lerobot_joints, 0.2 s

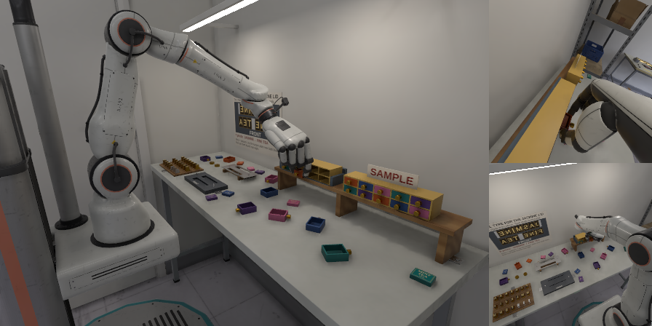R joints 3 8 112 -64 66 102, 601 -160 116, 25 -1 -97, -5 -100 0, 20, tips 22 38 176, 21 95 178, 9 64 89, -14 60 79, -31 59 72. Torso joints 339. Base. Camera -42 -792 405, 53 80 -28, 82 -57 -4
{"j1.pos": 2.9, "j2.pos": 8.0, "j3.pos": 111.8, "j4.pos": -64.2, "j5.pos": 65.8, "j6.pos": 102.0, "grip.pos": 15, "thumb_x.pos": 21.5, "thumb_y.pos": 38.5, "thumb_z.pos": 176.4, "index_x.pos": 21.3, "index_y.pos": 95.3, "index_z.pos": 177.9, "middle_x.pos": 9.1, "middle_y.pos": 64.0, "middle_z.pos": 89.2, "ring_x.pos": -14.2, "ring_y.pos": 60.4, "ring_z.pos": 79.4, "little_x.pos": -31.1, "little_y.pos": 59.4, "little_z.pos": 71.9, "t1.pos": 339.1, "forward.pos": 0.0, "left.pos": 0.0, "turn_left.pos": 0.0}

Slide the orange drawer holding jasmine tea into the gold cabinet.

{"j1.pos": 2.9, "j2.pos": 7.8, "j3.pos": 111.9, "j4.pos": -64.2, "j5.pos": 65.8, "j6.pos": 101.9, "grip.pos": 15, "thumb_x.pos": 21.6, "thumb_y.pos": 37.9, "thumb_z.pos": 176.3, "index_x.pos": 21.7, "index_y.pos": 96.1, "index_z.pos": 177.9, "middle_x.pos": 9.1, "middle_y.pos": 62.4, "middle_z.pos": 89.2, "ring_x.pos": -14.3, "ring_y.pos": 59.1, "ring_z.pos": 79.6, "little_x.pos": -30.5, "little_y.pos": 59.3, "little_z.pos": 71.9, "t1.pos": 339.1, "forward.pos": 0.0, "left.pos": 0.0, "turn_left.pos": 0.0}
